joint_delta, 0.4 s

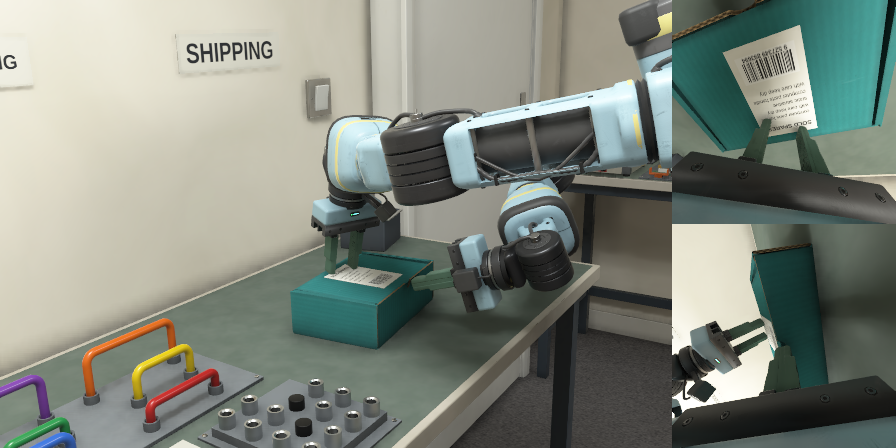R joints 80 9 -110 106 -14 -104 18, 465 5 876, 95 -4 -30, -30 1 -95, 0. L joints 98 4 -87 58 73 -73 23, 615 -6 890, 19 -11 -98, 52 85 0, 36. Torso joints 459. Base. Camera 104 1018 1265, 44 -86 -26, -90 -44 -4

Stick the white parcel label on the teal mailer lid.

R491498492463495529516500 L499551473631492498587499 T501 B500500500
